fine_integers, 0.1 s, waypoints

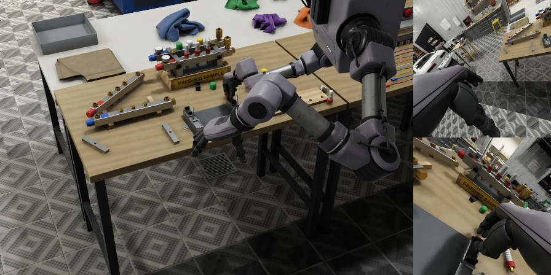R 281 -460 60, 2 -7 -100, 25 -97 7, 15, tips 15 31 124, 22 61 125, 5 61 125, -12 41 59, -27 39 54. L 480 400 458, 0 0 -100, -82 57 0, 96, tips 15 12 123, 26 -105 124, 5 -106 125, -16 -106 122, -40 -102 103. Base. Camera 685 1448 1335, -12 -78 -61, -99 16 -1
28096,-46006,5969,30502,3858,170,1522,1505,3061,12389,2169,6089,12495,500,6078,12503,-1156,4121,5897,-2742,3893,5410,48005,39992,45799,14500,-27834,31,9600,1504,1201,12308,2592,-10544,12443,500,-10620,12530,-1612,-10634,12168,-3972,-10203,10318,0,0,0

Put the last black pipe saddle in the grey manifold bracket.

28808,-46849,8069,30512,3873,53,1435,1505,3261,12389,2212,6213,12490,500,6143,12507,-1156,4021,6497,-2742,3793,5810,48009,39986,45806,14502,-27836,31,9600,1500,1195,12310,2592,-10540,12445,500,-10616,12531,-1612,-10633,12168,-3972,-10201,10319,-21,4,-5
